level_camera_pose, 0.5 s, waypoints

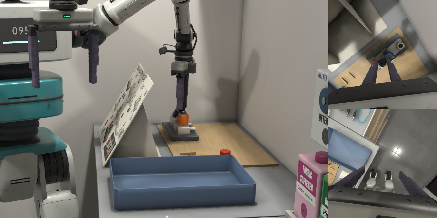R -229 233 1223, 0 100 0, -87 0 -49, 128. L 75 442 1873, 0 100 0, 35 0 94, 33. Base. Camera 566, 0 24 97, 100 -2 0
R443558556500600500413500451128 L519610718500600500535500594033 B500500500

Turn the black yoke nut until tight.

L519610718499600500439500579033
